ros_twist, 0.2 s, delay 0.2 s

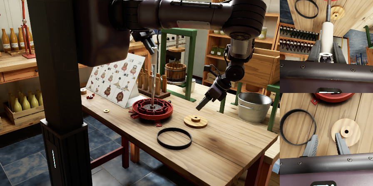R 371 -312 131, -15 54 -83, 97 26 0, 39. L 349 -56 334, 6 -64 -77, 100 10 0, 26. Base. Camera -487 -757 564, 67 64 -38, 69 -73 1

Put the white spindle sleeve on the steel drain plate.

right_twist: {linear: {x: 0.000, y: 0.000, z: 0.000}, angular: {x: 0.00, y: 0.00, z: 0.00}}
right_gripper: {position: 0.039}
left_twist: {linear: {x: -0.001, y: 0.002, z: -0.020}, angular: {x: 0.00, y: 0.00, z: 0.00}}
left_gripper: {position: 0.001}
cmd_vel: {linear: {x: 0.000, y: 0.000}, angular: {z: 0.00}}
